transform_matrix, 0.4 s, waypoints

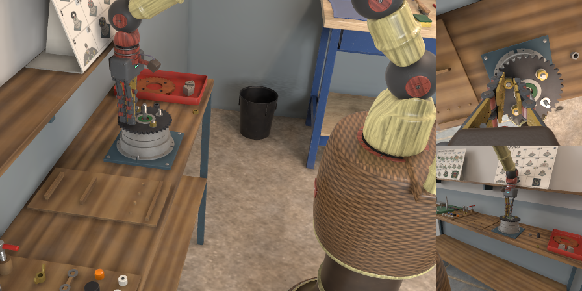R 723 16 124, 0 -1 -100, -25 -97 1, 16. Base. Camera 373 1166 800, 7 -84 -54, -99 -12 6
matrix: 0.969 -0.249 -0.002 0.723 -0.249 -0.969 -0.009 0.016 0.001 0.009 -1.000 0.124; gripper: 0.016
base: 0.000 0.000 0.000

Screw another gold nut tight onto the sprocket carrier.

matrix: 0.367 -0.930 -0.001 0.723 -0.930 -0.367 -0.004 0.018 0.004 0.003 -1.000 0.125; gripper: 0.010
